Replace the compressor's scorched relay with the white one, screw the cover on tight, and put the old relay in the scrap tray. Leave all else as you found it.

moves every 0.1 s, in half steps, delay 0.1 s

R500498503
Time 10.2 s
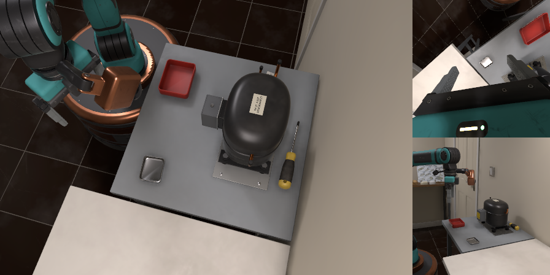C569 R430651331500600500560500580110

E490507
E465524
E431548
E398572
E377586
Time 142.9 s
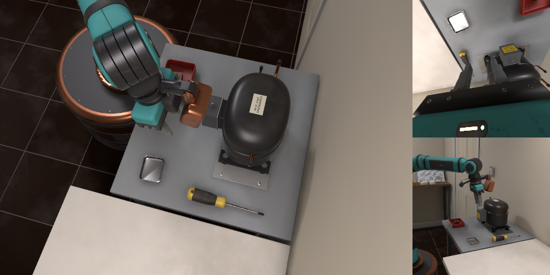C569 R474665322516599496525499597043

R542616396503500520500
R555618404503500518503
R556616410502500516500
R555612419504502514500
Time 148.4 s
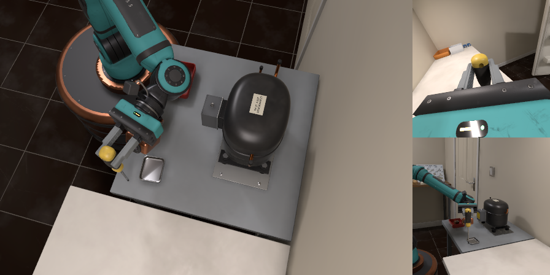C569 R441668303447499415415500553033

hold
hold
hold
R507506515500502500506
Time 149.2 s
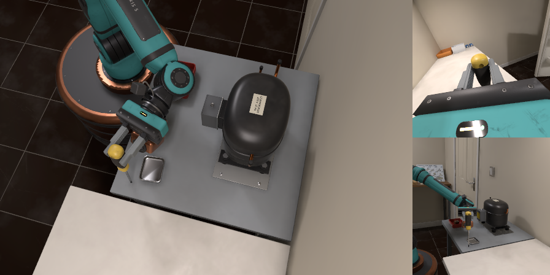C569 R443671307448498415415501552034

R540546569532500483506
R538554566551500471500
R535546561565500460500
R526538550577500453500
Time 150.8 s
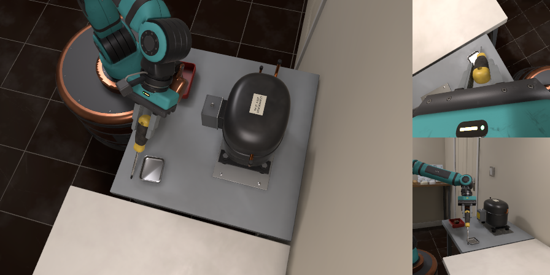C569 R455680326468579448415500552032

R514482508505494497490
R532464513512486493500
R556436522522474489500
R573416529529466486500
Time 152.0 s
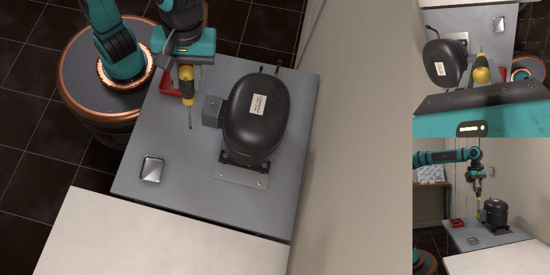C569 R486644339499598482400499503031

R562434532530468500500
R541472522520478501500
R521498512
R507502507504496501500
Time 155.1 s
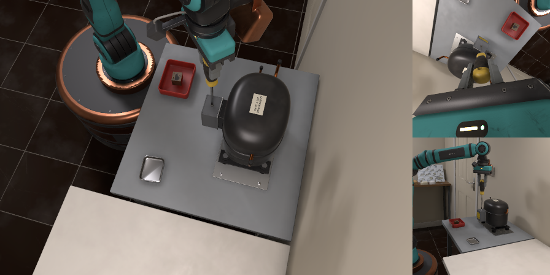C569 R496640344501600501462500593031

R499506506500646500500
R500506506500646500500
R501506506500646500500
R502504505501646502500
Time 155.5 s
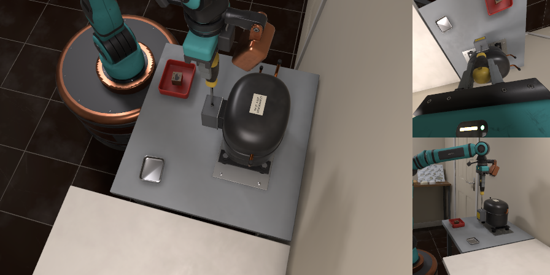C569 R495640345502600499549500587031

R503504505501646502500
R502504504501646501500
R502504504500646500500
R501504503500646500500
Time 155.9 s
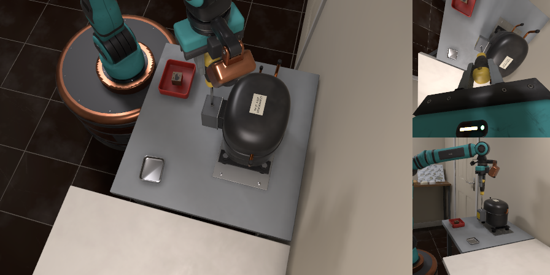C569 R496640345500600499597500525031

R502504502500646500500
R504504500502646500500
R502504500502648500500
R502504499502650499500
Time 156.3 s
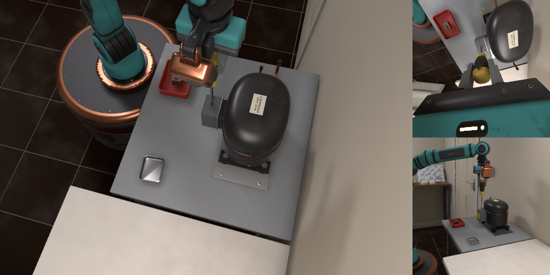C569 R496640345500600498590500457031

R502504499502652499500
R501504498500652500500
R501504498500652500500
R499500498500632500500
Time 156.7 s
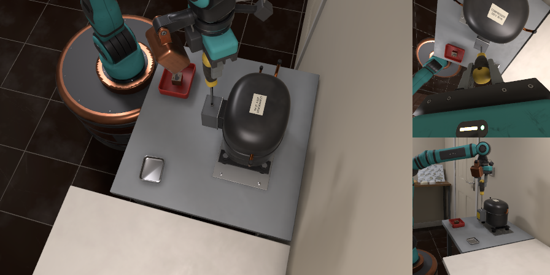C569 R497640345499600499529500404031

R498492498500588498500
R498486498502536498500
R498486500500492500500
R499486502500452500500
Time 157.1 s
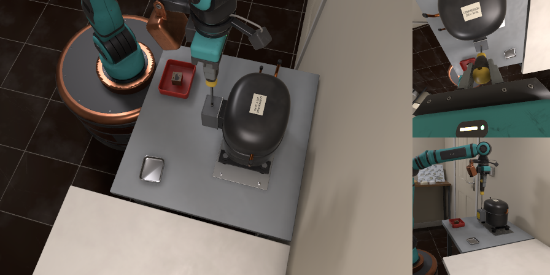C569 R497640344499600500473500404031

R500492506500412500500
R499496506500380500500
R498498506500362500500
R495498506498356500500
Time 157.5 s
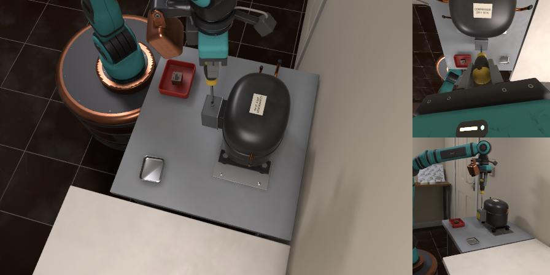C569 R497638344499600500510500401031

R496496505498354499500
R494496506498352499500
R496496505498352499500
R495496504500352500500
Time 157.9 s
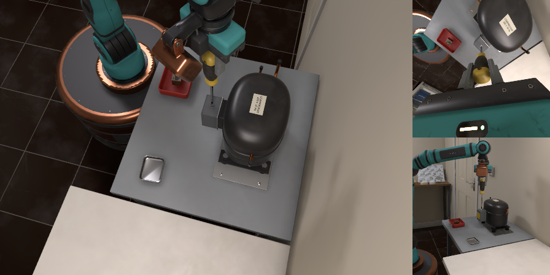C569 R497639345499600499579500438031

R495496503500354500500
R494496502500354500500
R494496500498354500500
R494496501498354500500
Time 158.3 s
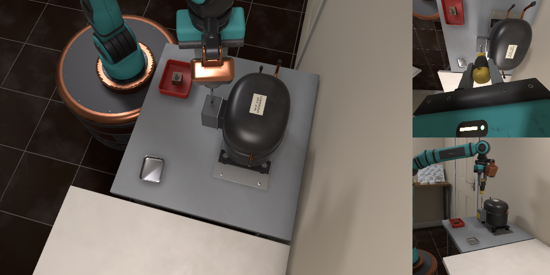C569 R496638345500600499599500515031

R496498501498352499500
R496498500500352500500
R497498497500352500500
R498498497500354500500
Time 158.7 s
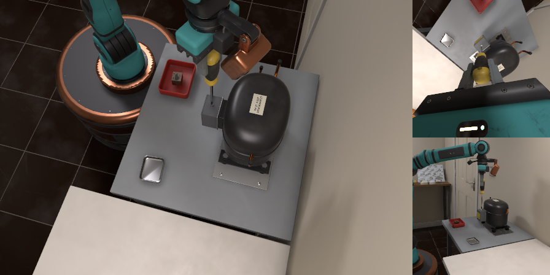C569 R496638345501600499557501582031

R499496498500354500500
R500496500500354500500
R500496500500352500500
R500498498500352500500
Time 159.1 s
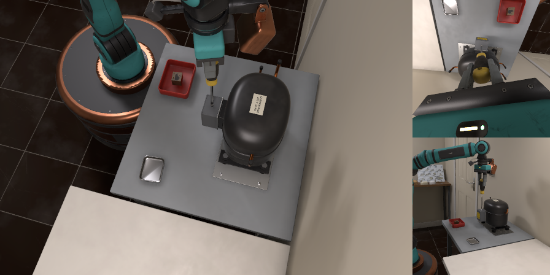C569 R496638344502600500481501598031

R501498498499352502500
R501498498499362502500
R501498501499382501500
R501498502500412500500
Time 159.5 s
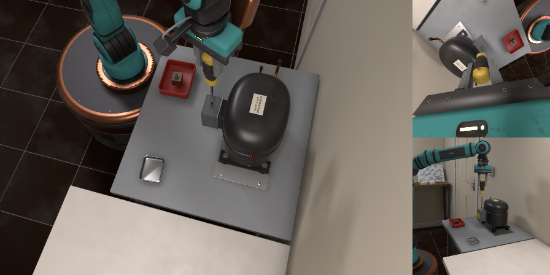C569 R496638343501600501416501554031

R501498502500448500500
hold
R500498502500492502500
hold
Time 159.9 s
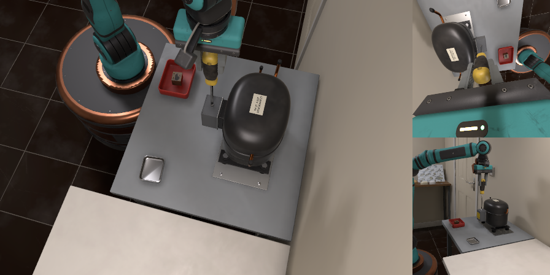C569 R496639343501600501402500518031

R498498502500498500500
hold
hold
R499498504500502500500
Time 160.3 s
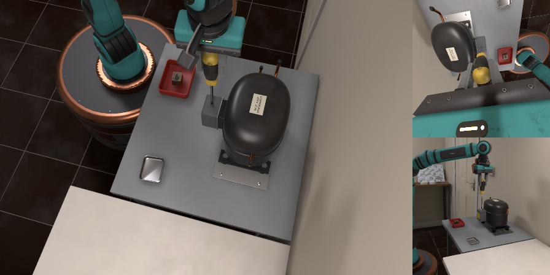C569 R496639343500600501401500516031

R501500504
R501506504
R500512502
R498512502500512498500
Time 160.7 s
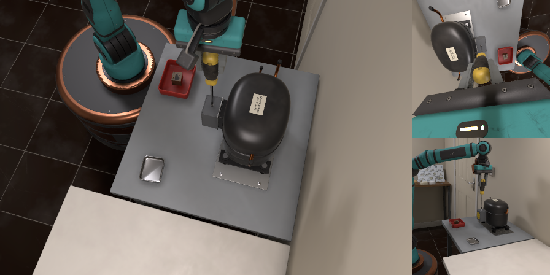C569 R496639344500600501401500517031

R498506502500534498500
R496504503500572500500
R497504503500608500500
R497504503500632500500
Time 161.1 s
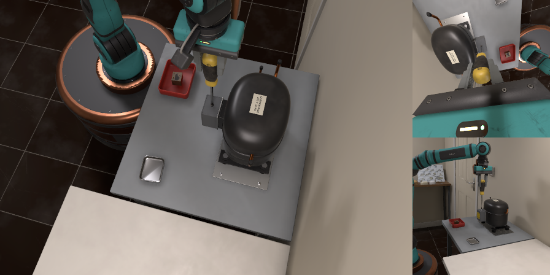C569 R496640344501600501407500538031

R496504505500644500500
R496504505500648500500
R496504505500650500500
R497504505500650500500
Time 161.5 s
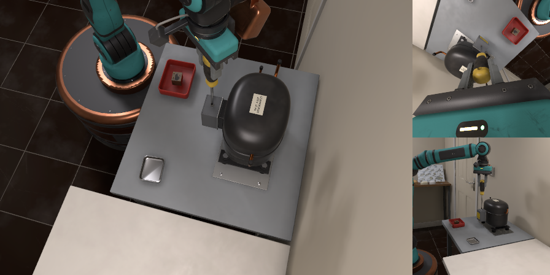C569 R496640344501600500460500592031

R498504506500648500500
R500504504500648500500
R500504504500648500500
R499504504500650500500
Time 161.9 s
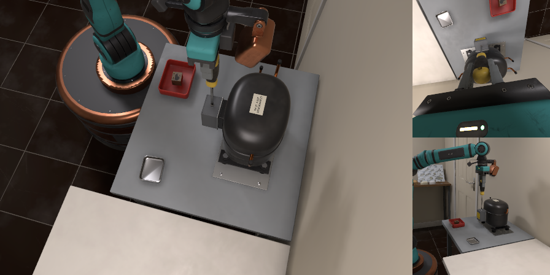C569 R496640344501600500530500595031

R500504504500650500500
R501504504500650500500
R502504504500648500500
R503504504502648501500
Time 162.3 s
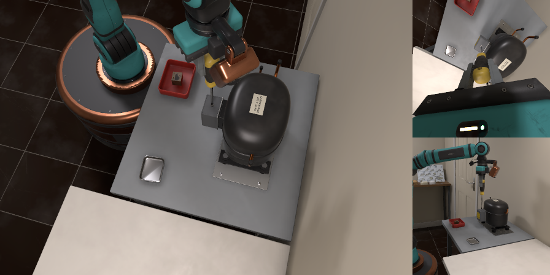C569 R496640345501600499590499543031

R503504503500648500500
R502504502502650500500
R502504500502650500500
R502504499502650499500
